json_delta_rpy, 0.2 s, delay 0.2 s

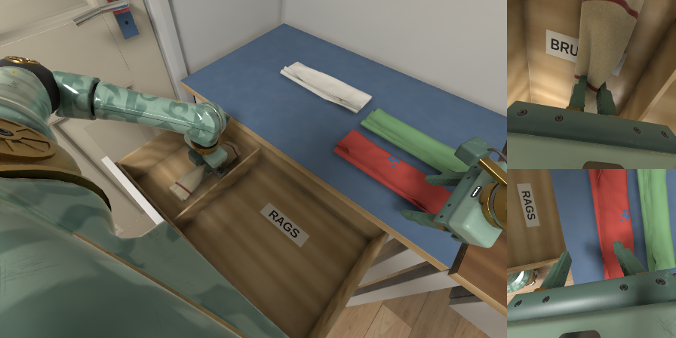R 517 -66 861, 32 41 -85, 94 -4 33, 70. L 384 397 681, 1 21 -98, -4 -98 -21, 17. Base. Head 40 56. Camera 177 46 1235, 43 36 -83, 64 -77 0

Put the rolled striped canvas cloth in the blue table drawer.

{"left": {"position": {"x": 0.2, "y": -1.3, "z": -1.9}, "grip": 0.10}}
